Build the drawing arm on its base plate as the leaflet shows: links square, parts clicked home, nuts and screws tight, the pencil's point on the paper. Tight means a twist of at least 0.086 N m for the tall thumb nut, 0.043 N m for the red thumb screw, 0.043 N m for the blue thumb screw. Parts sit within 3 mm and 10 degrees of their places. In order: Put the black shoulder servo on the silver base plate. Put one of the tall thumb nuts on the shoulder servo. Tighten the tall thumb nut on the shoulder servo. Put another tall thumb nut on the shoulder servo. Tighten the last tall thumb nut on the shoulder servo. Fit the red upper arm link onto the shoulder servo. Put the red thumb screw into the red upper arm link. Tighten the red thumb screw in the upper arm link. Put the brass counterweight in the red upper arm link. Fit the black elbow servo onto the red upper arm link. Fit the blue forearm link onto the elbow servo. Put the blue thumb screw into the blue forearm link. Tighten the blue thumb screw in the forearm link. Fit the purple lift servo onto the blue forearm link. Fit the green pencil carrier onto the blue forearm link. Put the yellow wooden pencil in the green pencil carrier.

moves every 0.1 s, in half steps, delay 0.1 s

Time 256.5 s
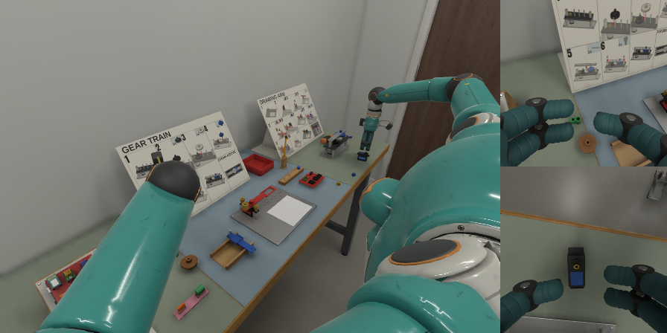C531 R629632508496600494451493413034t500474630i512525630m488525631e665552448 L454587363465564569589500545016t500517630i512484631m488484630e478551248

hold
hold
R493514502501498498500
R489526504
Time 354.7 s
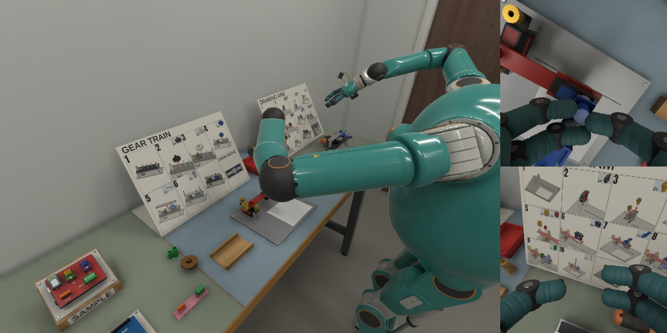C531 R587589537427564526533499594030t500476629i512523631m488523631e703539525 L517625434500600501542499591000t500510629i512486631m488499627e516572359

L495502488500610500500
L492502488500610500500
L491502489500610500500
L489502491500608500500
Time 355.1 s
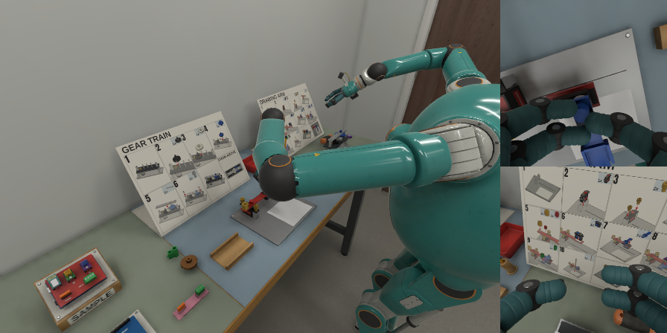C531 R587589536427564526533499594030t500476629i512523631m488523631e703539525 L517625433501600500592499539000t500510629i512486631m488499627e516571358

L490502494500608500500
L488502495500608500500
L489502498500610500500
L490502499500610500500
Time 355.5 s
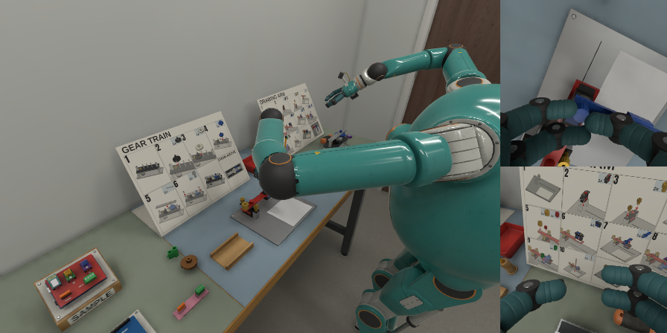C531 R587589536427564526533499594030t500476629i512523631m488523631e703539525 L516625433500600500591500458000t500510629i512486631m488499627e516570358

L490502502500608500500
L492502503501608498500
L492502503501602498500
L495502503500564500500
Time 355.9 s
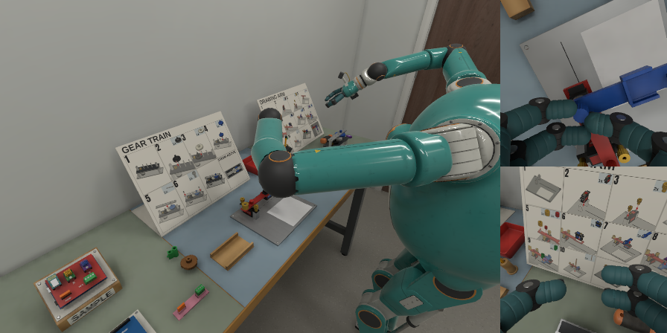C531 R587589536427564526533499594030t500476629i512523631m488523631e703539525 L515625433500600500531500405000t500509629i512486631m488499627e515569359

hold
hold
L497502500500500500500
hold
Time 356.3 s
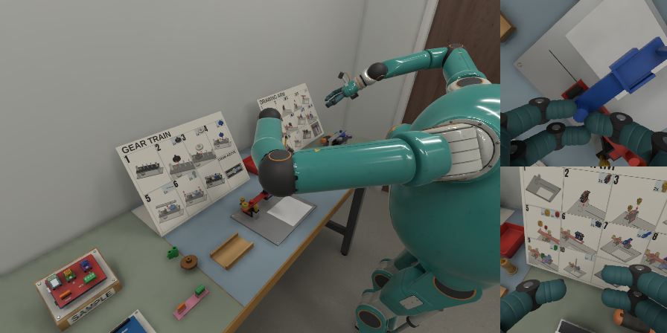C531 R587589536427564526533499594030t500476629i512523631m488523631e703539525 L515625434500600500512500401000t500509629i512486631m488499627e515568359

hold
L497500500499476502500t500493496i500508497
L498500499499450502500t500498499i500503499m500501500
L498500496499422502500t500501500i500499500m500499500
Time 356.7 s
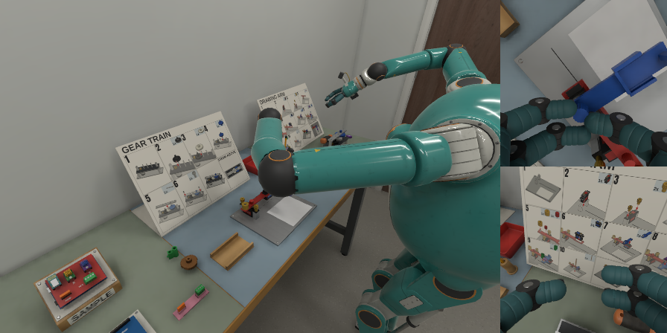C531 R587589536427564526533499594030t500476629i512523631m488523631e703539525 L515625433500600500523500403000t500509629i512486631m488499627e515569359

L498500496500396500500t500502500i500498500m500498500
L501500496500386500500t500504500i500496500m500496500
L504500495497384500500t500504500i500495500m500495500
L505500497497384500500t500505500i500498500m500490502
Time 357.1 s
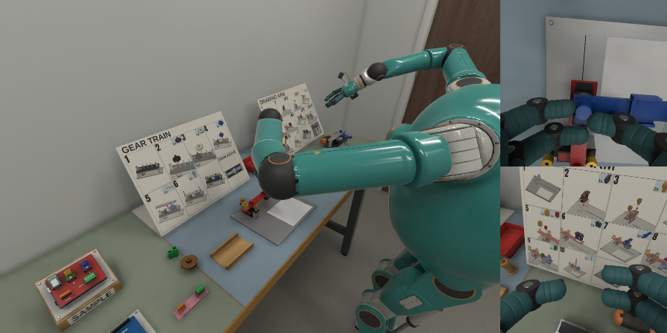C531 R587589536427564526533499594030t500476629i512523631m488523631e703539525 L515625432500600500584500446005t500513630i512484631m488497627e516569358

L506502500499384502500t500503500i500501500m500490503
L507500501499386502500i500503500
L506500502500386500500m500495502
L506500502500384500500
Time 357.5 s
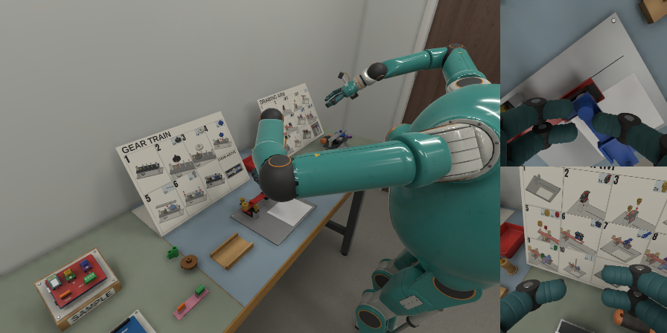C531 R587589536427564526533499594030t500476629i512523631m488523631e703539525 L516625432500600500595500530014t500516630i512484631m488487630e516571358

L505502504499384502500
L503500505499386502500
L503500505500386500500e500500506
L502500504500384500500
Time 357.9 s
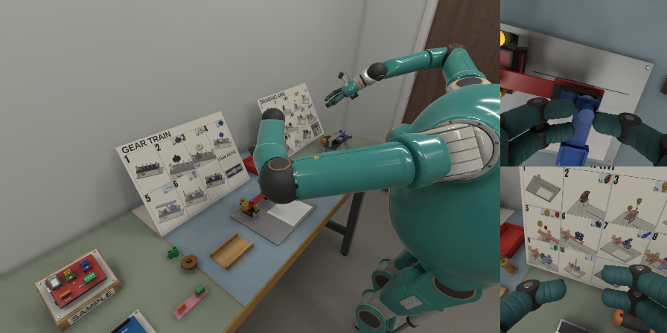C531 R587589536427564526533499594030t500476629i512523631m488523631e703539525 L517625433500600500528500596014t500516630i512485631m488485630e516572359

L500500506499384502500
L499500507499384502500
L498500506500384500500
L496500505500386500500
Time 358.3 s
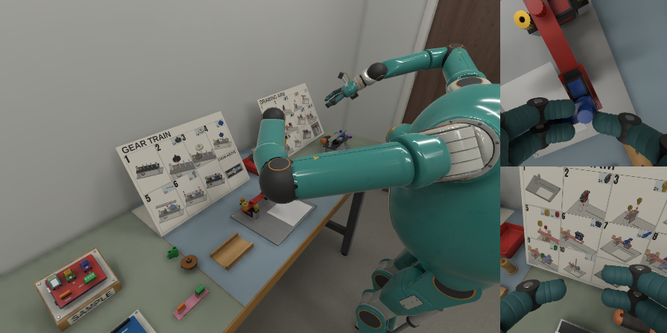C531 R587589536428564526533499594030t500476629i512523631m488523631e703539525 L517625435500600501453499588014t500516630i512485631m488485630e516573360

L495500503497386500500
L495500503497384500500
L496502502500384500500
L494500500500386500500
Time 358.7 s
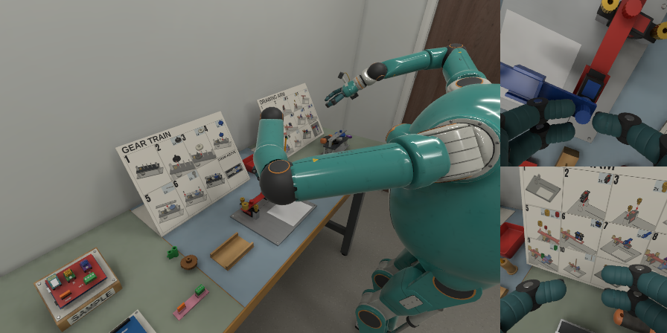C531 R587589536428564526533499594030t500476629i512523631m488523631e703539525 L516625435500600500402500521014t500516630i512485631m488485630e516575361

L494500498499386502500
L494500498499384502500
L495500496499384502500
L495500496500386500500
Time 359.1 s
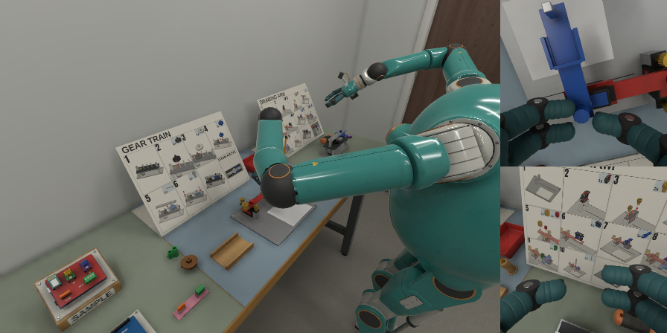C531 R587589536427564526533499594030t500476629i512523631m488523631e703539525 L515625435500600500421500439014t500516630i512485631m488485630e517578361

L497500497500394500500
L498500499500432500500
hold
hold
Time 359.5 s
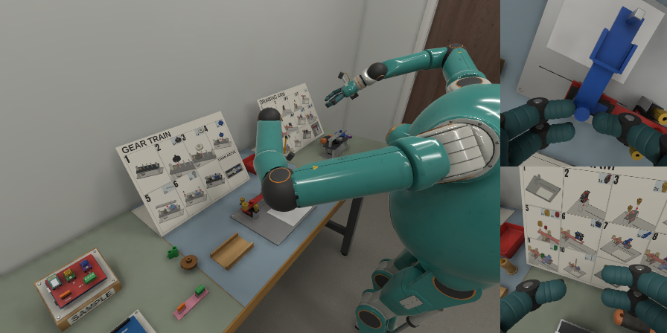C531 R587589536427564526533499594030t500476629i512523631m488523631e703539525 L514625434500600500472500404014t500516630i512485631m488485630e517580361

hold
Lt500494500i500505500m500505500
hold
L500500500500502500500i500505500m500505500
Lt500496500i500500499m500505500
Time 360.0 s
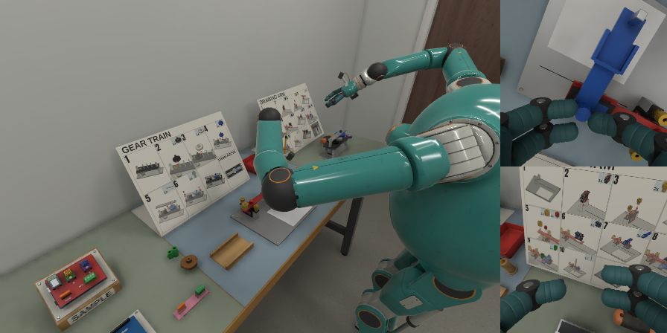C531 R587589536427564526533499594030t500476629i512523631m488523631e703539525 L514625435500600500471500404006t500512630i512487631m488489630e517580361

L500502497500504500500t500502499m500505500
L500502500500510500500m500505500
L502500501500548500500t500499498i500504498m500501499
L502500504500588500500t500494497i500506498m500502498
